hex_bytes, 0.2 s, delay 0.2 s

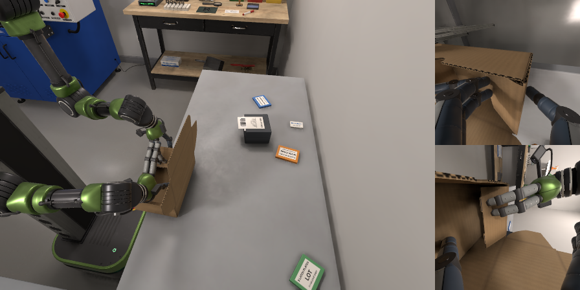R -194 651 472, 31 23 93, -9 -96 27, 126, tips 0 -92 136, 12 102 128, -12 102 129. L -207 697 554, 25 89 -39, 30 31 90, 55, tips 0 38 145, 12 -36 146, -12 -32 146. Base. Camera 753, 0 75 66, 100 0 0

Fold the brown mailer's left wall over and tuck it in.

7FE7FE7FB8008008000008008248188008008008008008007FD80F8317857F8801B8F8007DF80380082F7FF800821801800800800
